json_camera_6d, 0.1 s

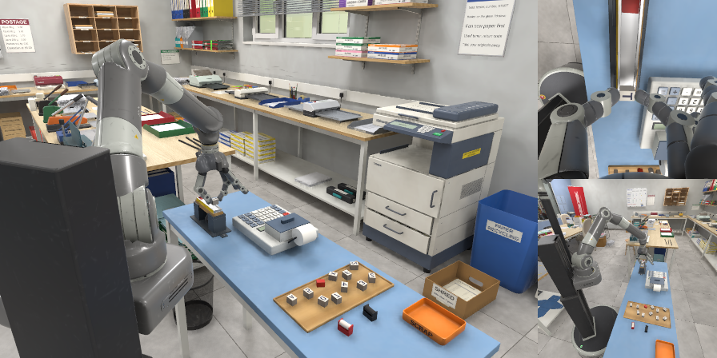R -197 65 1374, 3 92 38, 82 -24 52, 21, tips 0 -23 176, 30 108 169, 0 21 178, -30 112 167. Base. Camera 694, 0 -93 -36
{"arm": {"position": [-0.197, 0.065, 1.374], "rotation": [-0.571, -0.298, 0.765, 0.820, -0.240, 0.519], "gripper": 0.021, "thumb": [0.000, -0.023, 0.176], "index": [0.030, 0.108, 0.169], "middle": [0.000, 0.021, 0.178], "ring": [-0.030, 0.112, 0.167]}, "base": [0.000, 0.000, 0.000]}

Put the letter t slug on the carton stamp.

{"arm": {"position": [-0.199, 0.069, 1.378], "rotation": [-0.571, -0.300, 0.764, 0.820, -0.251, 0.514], "gripper": 0.005, "thumb": [0.000, -0.020, 0.175], "index": [0.030, 0.110, 0.168], "middle": [0.000, 0.016, 0.177], "ring": [-0.030, 0.116, 0.164]}, "base": [0.000, 0.000, 0.000]}
